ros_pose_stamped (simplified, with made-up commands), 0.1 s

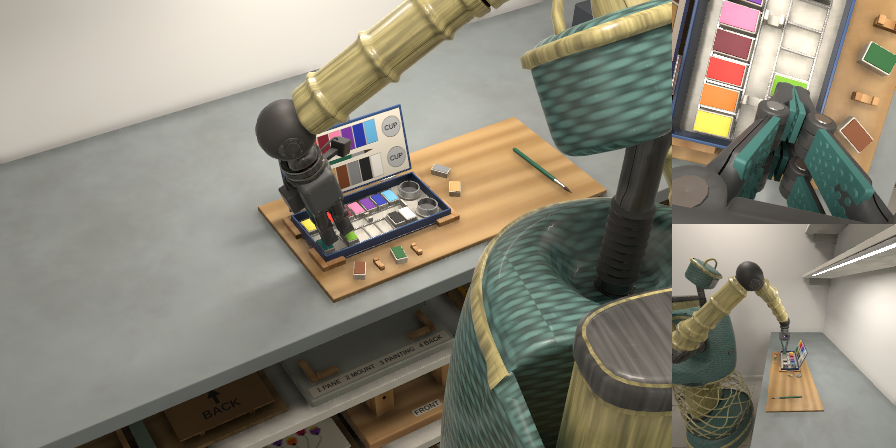R 536 190 809, 10 -33 -94, -96 -27 -1, 0. Camera -638 466 1827, 75 -18 -64, -23 -97 -1
pose: {position: {x: 0.5359, y: 0.1896, z: 0.8086}, orientation: {x: 0.784, y: -0.596, z: 0.141, w: 0.100}}
gripper: {position: 0.0000}

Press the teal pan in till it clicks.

pose: {position: {x: 0.5363, y: 0.1886, z: 0.7966}, orientation: {x: 0.784, y: -0.595, z: 0.143, w: 0.103}}
